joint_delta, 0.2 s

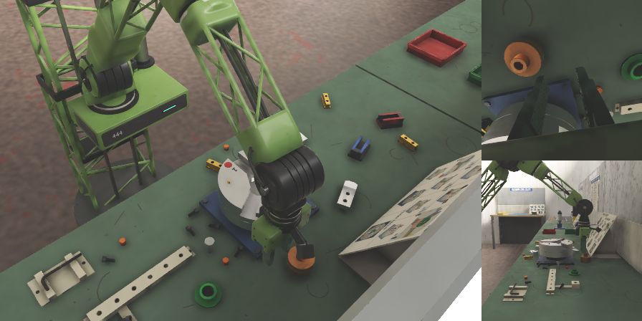R joints 6 37 91 0 52 -6, 901 -84 77, 0 0 -100, 0 -100 0, 39. Torso joints 567. Base. Camera 1188 -467 838, -50 48 -72, 67 74 2

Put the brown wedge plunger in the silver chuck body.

R478506486497505524500 B500500500
